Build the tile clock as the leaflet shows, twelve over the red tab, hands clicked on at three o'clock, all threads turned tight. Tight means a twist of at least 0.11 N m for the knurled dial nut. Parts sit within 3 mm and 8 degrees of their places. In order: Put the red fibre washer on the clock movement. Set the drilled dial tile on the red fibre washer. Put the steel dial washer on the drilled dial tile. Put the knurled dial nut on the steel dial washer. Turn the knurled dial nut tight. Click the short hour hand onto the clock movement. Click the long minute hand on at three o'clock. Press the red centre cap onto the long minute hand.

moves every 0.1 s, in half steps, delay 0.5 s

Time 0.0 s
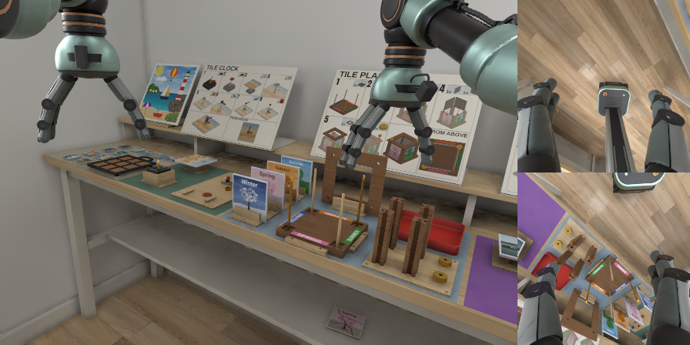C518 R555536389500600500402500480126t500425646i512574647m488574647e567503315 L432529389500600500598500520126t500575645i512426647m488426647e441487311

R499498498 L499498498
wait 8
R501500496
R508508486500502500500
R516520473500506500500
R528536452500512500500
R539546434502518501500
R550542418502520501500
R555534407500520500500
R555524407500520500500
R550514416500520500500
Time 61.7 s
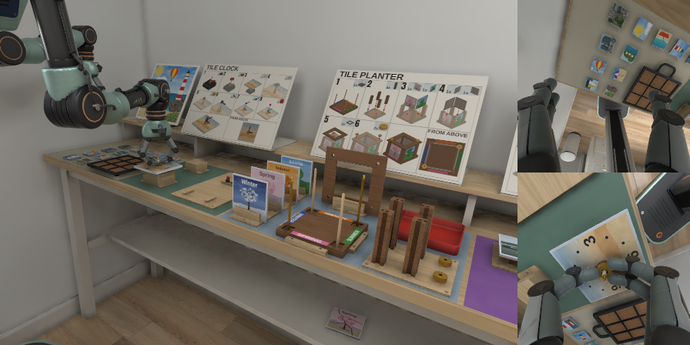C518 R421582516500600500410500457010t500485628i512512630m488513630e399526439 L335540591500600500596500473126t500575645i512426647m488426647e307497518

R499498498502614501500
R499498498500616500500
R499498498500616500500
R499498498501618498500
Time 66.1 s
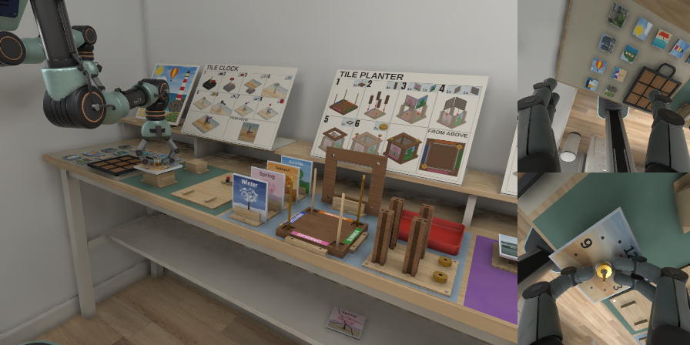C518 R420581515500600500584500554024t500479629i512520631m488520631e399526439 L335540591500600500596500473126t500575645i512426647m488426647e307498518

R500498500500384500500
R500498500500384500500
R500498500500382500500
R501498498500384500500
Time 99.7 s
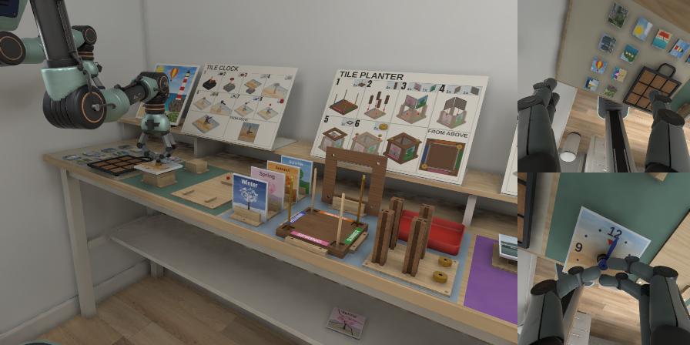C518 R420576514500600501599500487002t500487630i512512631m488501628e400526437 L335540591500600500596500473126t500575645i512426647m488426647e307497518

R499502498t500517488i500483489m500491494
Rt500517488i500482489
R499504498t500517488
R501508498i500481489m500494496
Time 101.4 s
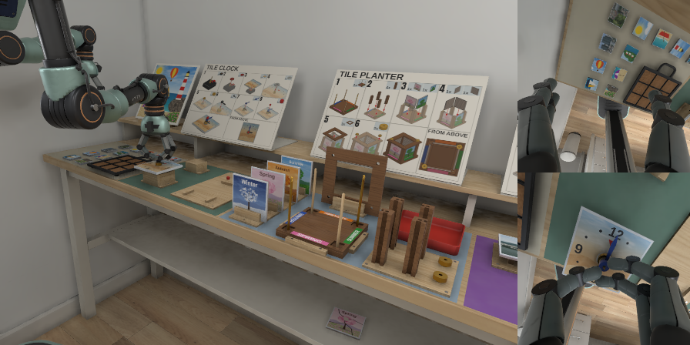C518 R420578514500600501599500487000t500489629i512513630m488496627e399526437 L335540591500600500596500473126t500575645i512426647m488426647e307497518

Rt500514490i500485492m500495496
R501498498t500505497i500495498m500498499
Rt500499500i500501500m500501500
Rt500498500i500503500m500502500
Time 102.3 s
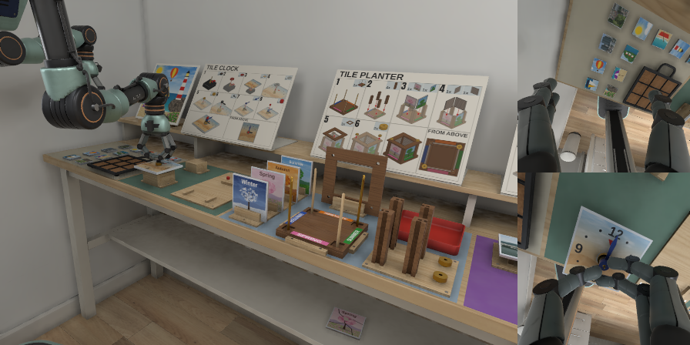C518 R420577514500600501599500487000t500489631i512513632m488497628e399526437 L335540591500600500596500473126t500575645i512426647m488426647e307497518

R554450509500472500500i500498500m500507502
R571470514500452500500
R579492514500432500500
R579508516500416500500
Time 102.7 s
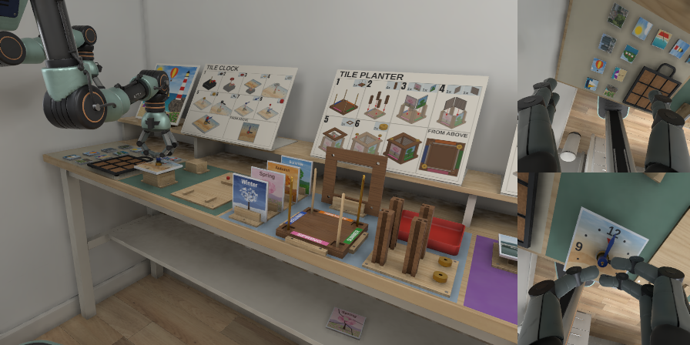C518 R421574514500600501599500487010t500484630i512518631m488503628e400526437 L335540591500600500596500473126t500575645i512426647m488426647e307497518

R575520513501406498500
R573524514501402498500
R575530515501398498500
R573534514501400498500
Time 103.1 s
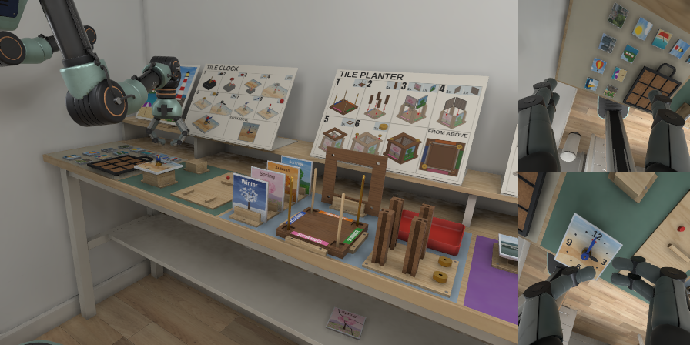C518 R431565516500600501600500508020t500481629i512518631m488517630e413524440 L335540591500600500596500473126t500575645i512426647m488426647e307497518

R569538513502402499500
R563540511502404501500
R561544511501404498500
R559546512501404498500
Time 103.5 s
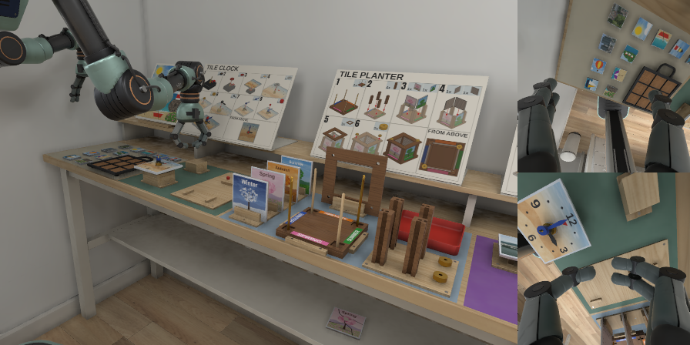C518 R448569520500600500574500568020t500481629i512518631m488517630e425519443 L335540591500600500596500473126t500575645i512426647m488426647e307498518

R553548511501410498500
R542544507501424498500
R528538504502444499500
R512526501502464499500
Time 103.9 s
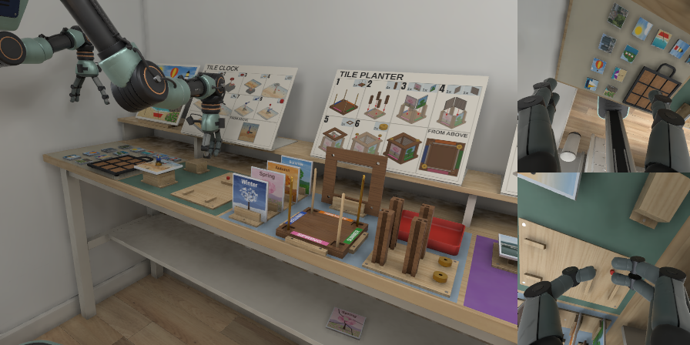C518 R463577523499600500511500599020t500481629i512518631m488517630e432515449 L335540591500600500596500473126t500575645i512426647m488426647e307498518

R502514499501482498500
R498506499
hold
hold
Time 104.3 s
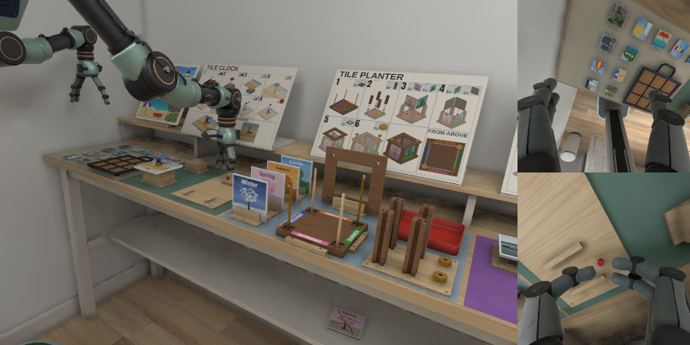C518 R475588525499600500450500587020t500481629i512518631m488517630e435509459 L335540591500600500596500473126t500575645i512426647m488426647e307498518

hold
hold
hold
hold
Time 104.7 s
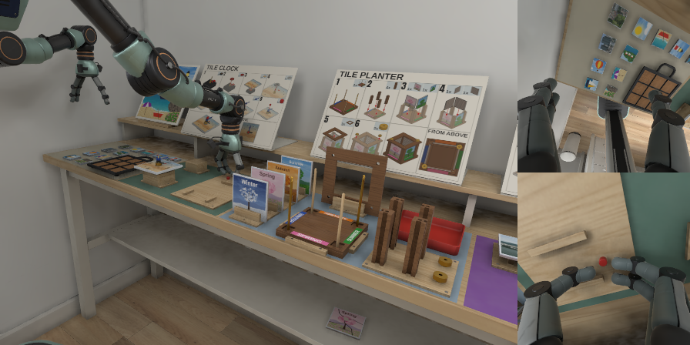C518 R477592526499600500436499577020t500481629i512518631m488517630e435508463 L335540591500600500596500473126t500575645i512426647m488426647e307498518

R497496497
hold
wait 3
R499500498
R499502496501498498500
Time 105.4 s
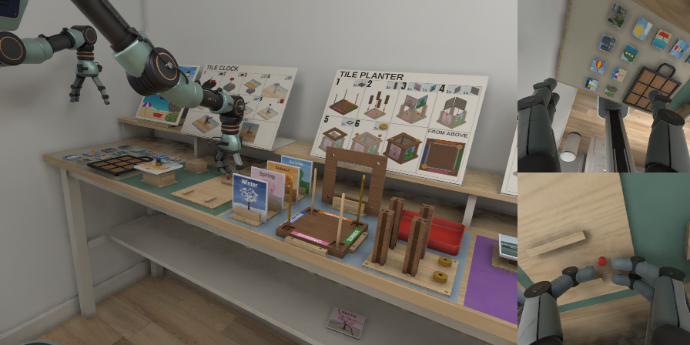C518 R477592526500600500436500577020t500481629i512518631m488517630e435508463 L335540591500600500596500473126t500575645i512426647m488426647e307498518

R497506495
R497506497500500500500
R498506499
R498504499
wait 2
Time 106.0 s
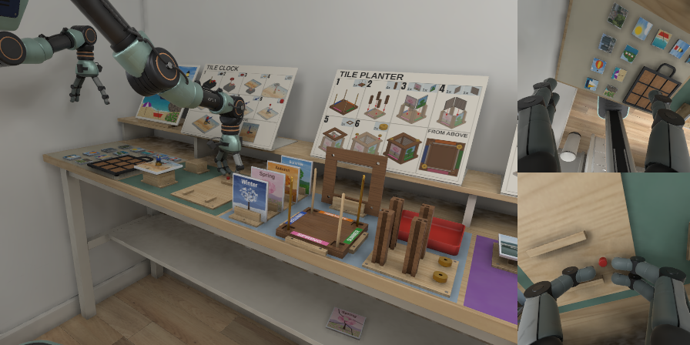C518 R477593526500600500436500576020t500481629i512518631m488517630e435508463 L335540591500600500596500473126t500575645i512426647m488426647e307498518

R497496497500498500500t500504500i500497500m500498500
Rt500506500i500495500m500495500
R499498498i500495500
R499498498501502498500t500504500i500495500m500495500
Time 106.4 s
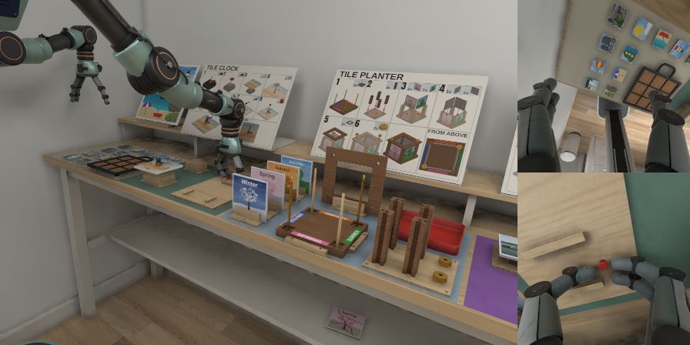C518 R477595526500600500436500576020t500481629i512518631m488517630e435507464 L335540591500600500596500473126t500575645i512426647m488426647e307498518

Rt500503500i500495500m500495500
Rt500503500i500495500m500495500
Rt500498500i500499500m500495500
Rt500498500m500495500
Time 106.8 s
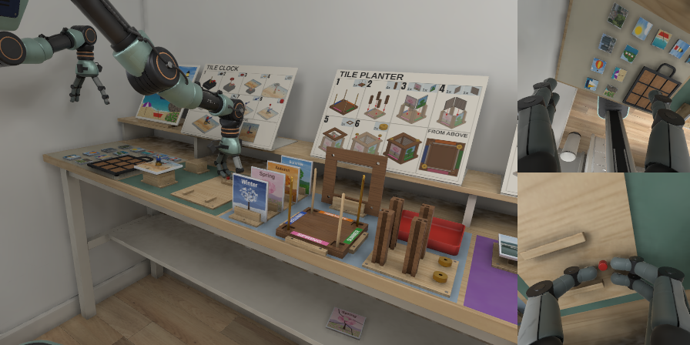C518 R477595526500600500435500576015t500484629i512516631m488516631e435507464 L335540591500600500596500473126t500575645i512426647m488426647e307498518

Rt500501499i500498498m500500499
Rt500504498i500496498m500500499
Rt500506497i500495497m500499498
Ri500495498
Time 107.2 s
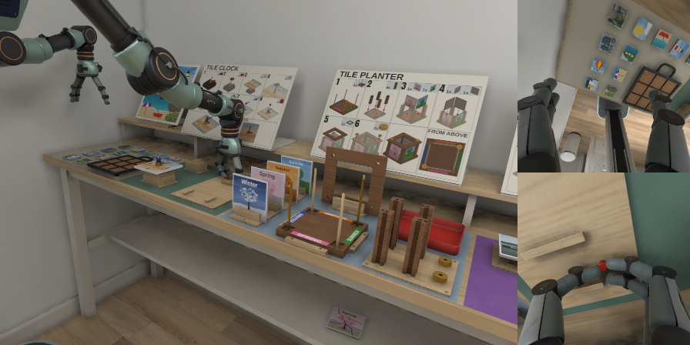C518 R477595526501600500436500576005t500488630i512511631m488510631e434507464 L335540591500600500596500473126t500575645i512426647m488426647e307498518

R497494497m500498499
R495484496i500494498
R488470497
R471454494t500505498m500499500
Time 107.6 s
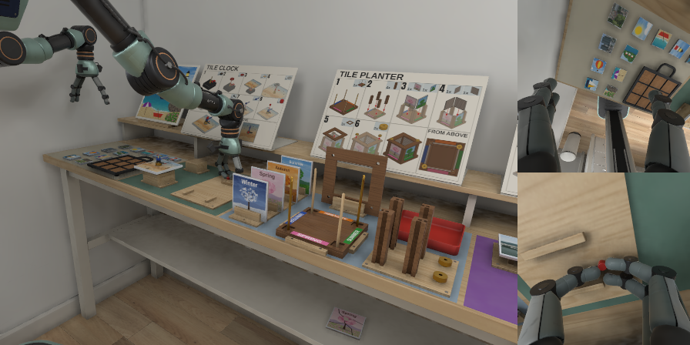C518 R477595525501600500436500576004t500487629i512510631m488507630e434507464 L335540591500600500596500473126t500575645i512426647m488426647e307498518

R449442490
R425440485
R407442482499500502500t500505497i500493496m500499500
R397448482
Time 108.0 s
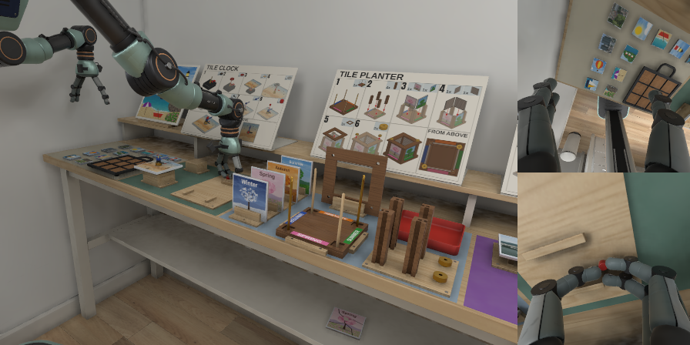C518 R477594525501600500436500577003t500488629i512510631m488505629e434508462 L335540591500600500596500473126t500575645i512426647m488426647e307498518

R393452482
R393460482
R393466482
R395472481
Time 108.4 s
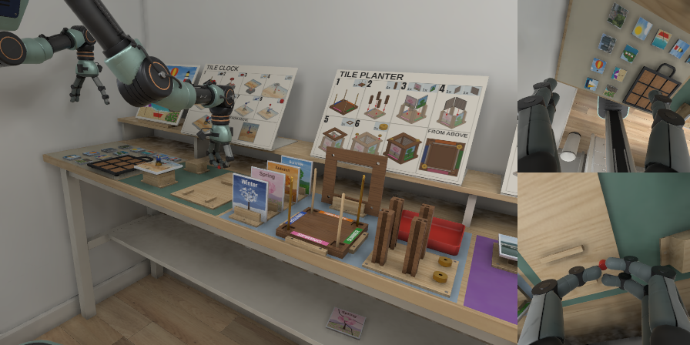C518 R468583524501600501436500576002t500488630i512510632m488504629e432514452 L335540591500600500596500473126t500575645i512426647m488426647e307498518

R403478483
R419490486
R439500489
R467512493
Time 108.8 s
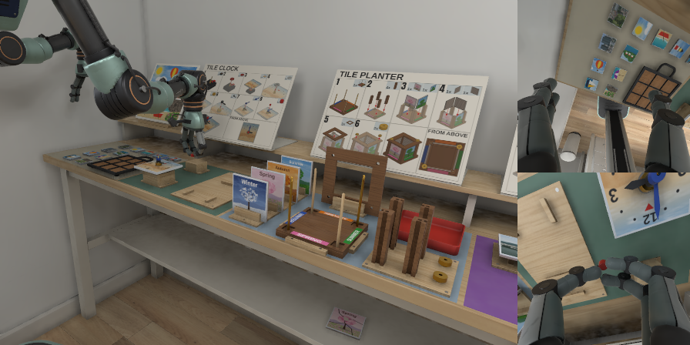C518 R446573520501600501436500576001t500488630i512510631m488504629e422520443 L335540591500600500596500473126t500575645i512426647m488426647e307498518

R488518497
R499514498
R501506498
R498502499
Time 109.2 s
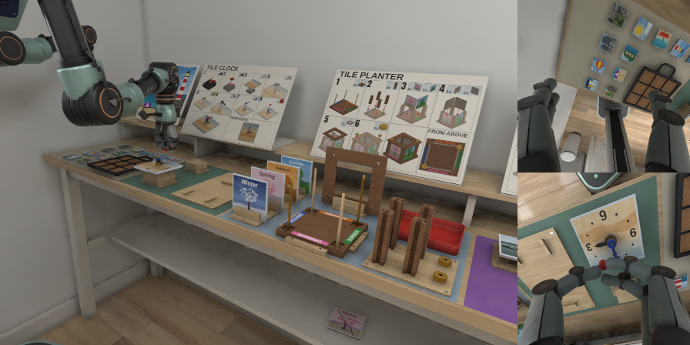C518 R426569517500600501436500577001t500488630i512510631m488504629e406525441 L335540591500600500596500473126t500575645i512426647m488426647e307497518

hold
R499498498
hold
hold
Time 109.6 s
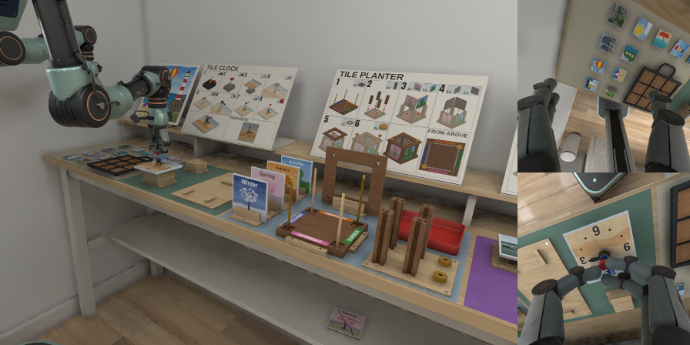C518 R422572516500600500436500576001t500488630i512510631m488504629e401526440 L335540591500600500596500473126t500575645i512426647m488426647e307497518

R498500499
R498502501
R497502503
R499502502
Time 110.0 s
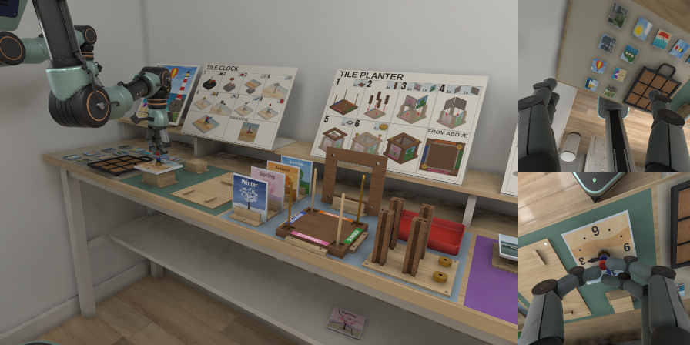C518 R422573516500600500436500576001t500488630i512510631m488504629e401526440 L335540591500600500596500473126t500575645i512426647m488426647e307498518

R500502500
R501502498
R499502498
R499502498
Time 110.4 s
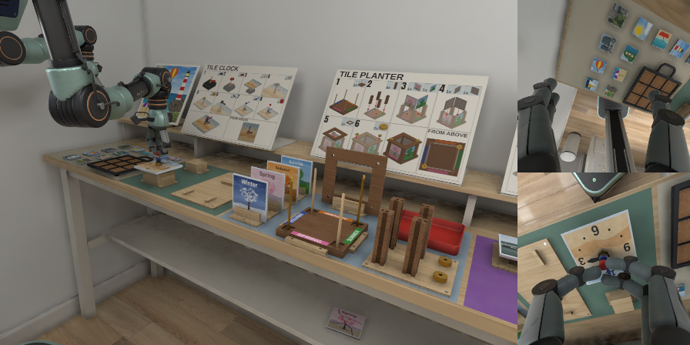C518 R422573516500600500436500576001t500488630i512510631m488504629e401526440 L335540591500600500596500473126t500575645i512426647m488426647e307498518

R499502498
hold
R499500498
R499500498
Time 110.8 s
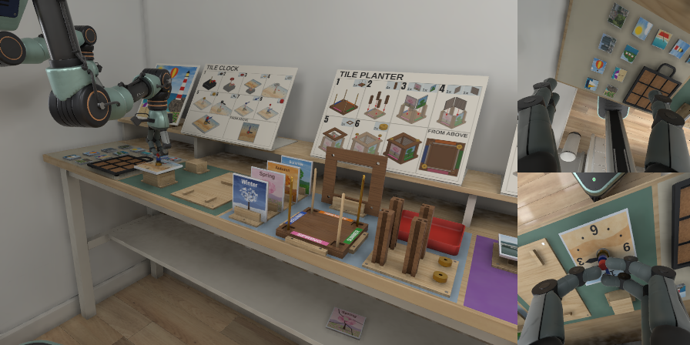C518 R422574517500600500436500576001t500488630i512510631m488504629e401526440 L335540591500600500596500473126t500575645i512426647m488426647e307498518

hold
hold
hold
R501500498
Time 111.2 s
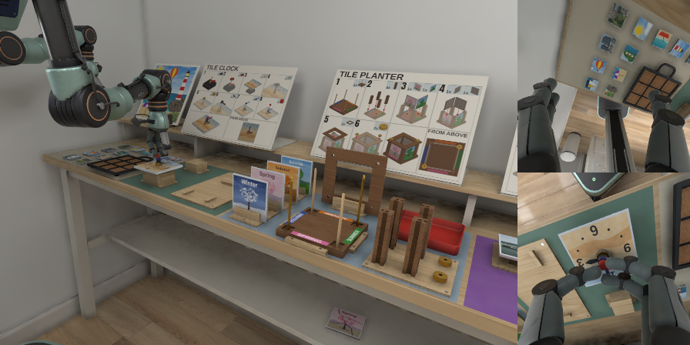C518 R422575517500600500436500576001t500488630i512510631m488504629e401526440 L335540591500600500596500473126t500575645i512426647m488426647e307498518

R501502498
hold
R499498498
hold
hold
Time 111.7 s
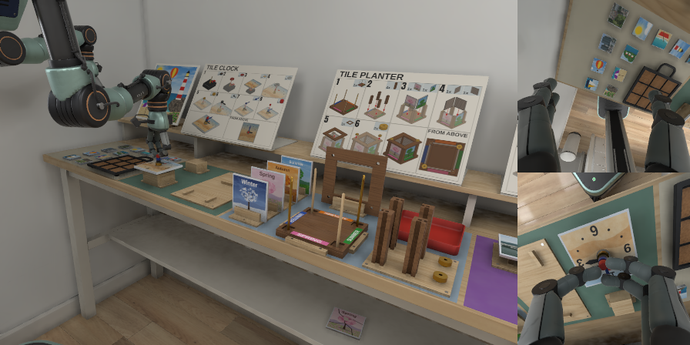C518 R422575517500600500436500576001t500488630i512510631m488504629e401526440 L335540591500600500596500473126t500575645i512426647m488426647e307498518

R500498500
hold
hold
R499500498t500507496i500491495m500498499
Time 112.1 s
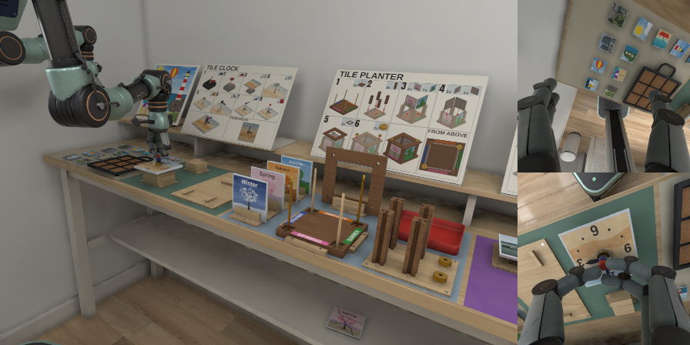C518 R422575517500600500436500576001t500489630i512511631m488504629e401526440 L335540591500600500596500473126t500575645i512426647m488426647e307497518

R499502498t500512493i500486493m500494497
Rt500517488i500482489m500491494
hold
Rt500517488i500481488m500494496
R498504499i500480488
R498506499
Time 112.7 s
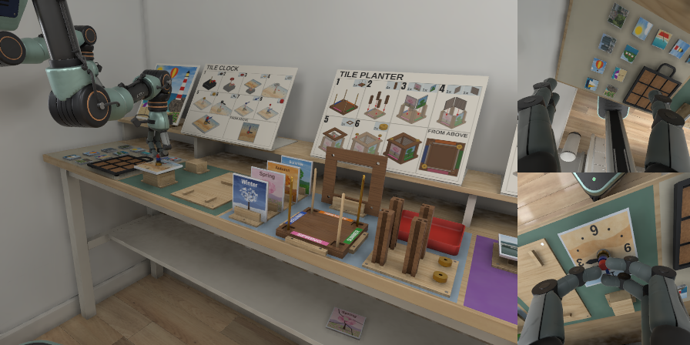C518 R422575517500600500436500576001t500489630i512511631m488503628e401526440 L335540591500600500596500473126t500575645i512426647m488426647e307497518

R499508498
R499510498
R500510500
R500510500
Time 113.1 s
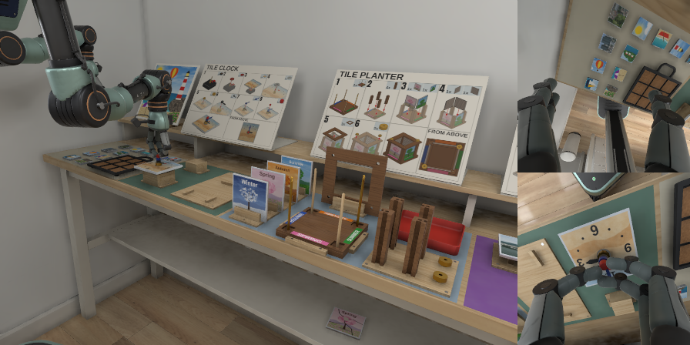C518 R422575517500600500436500576000t500489630i512511632m488499626e401526440 L335540591500600500596500473126t500575645i512426647m488426647e307497518

hold
R500506500
R500504500
R500502500
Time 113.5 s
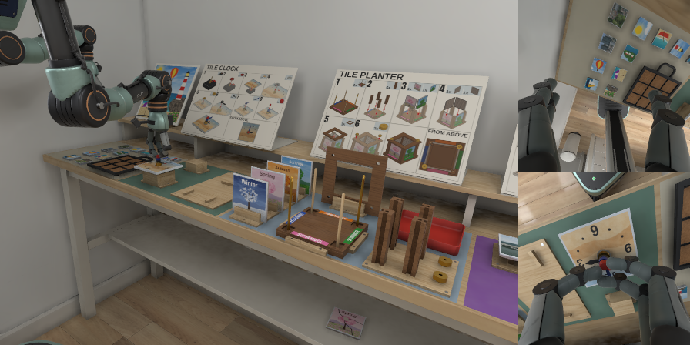C518 R422575517500600500436500576000t500489629i512511632m488498626e401526440 L335540591500600500596500473126t500575645i512426647m488426647e307497518

R498500499
hold
hold
R500500500t500509495i500489495m500497499
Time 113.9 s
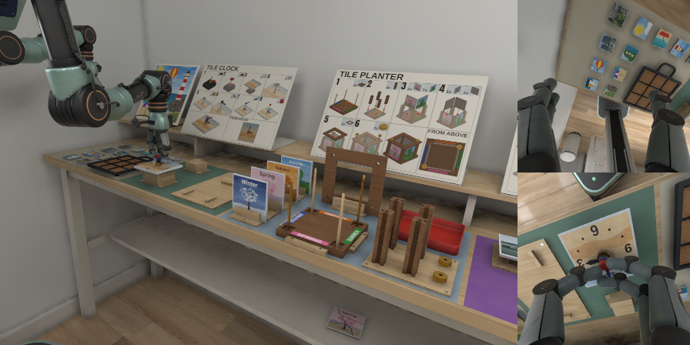C518 R422575517500600500436500576000t500489629i512511632m488498626e401526440 L335540591500600500596500473126t500575645i512426647m488426647e307497518

R500498500t500499500i500499500m500499500
Rt500498500i500501500m500501500
R500496500t500497500i500503500m500503500
R499484498t500496500i500505500m500505500
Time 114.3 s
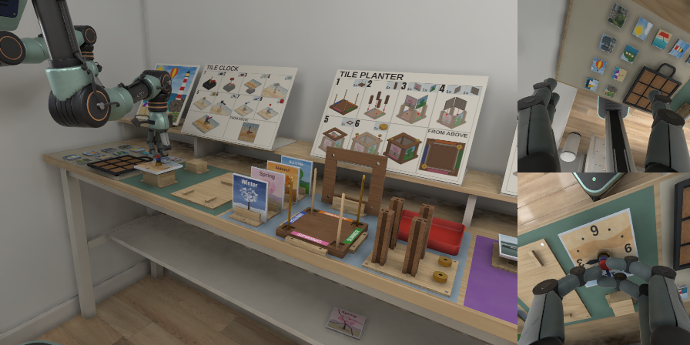C518 R422575517500600500436500576000t500490630i512511632m488498626e401526440 L335540591500600500596500473126t500575645i512426647m488426647e307497518

R498468491t500493499i500508499m500514501
R499454466t500486500i500514499m500522503
R499450435t500482500i500518500m500526503
R499458408t500486501i500512499m500520502
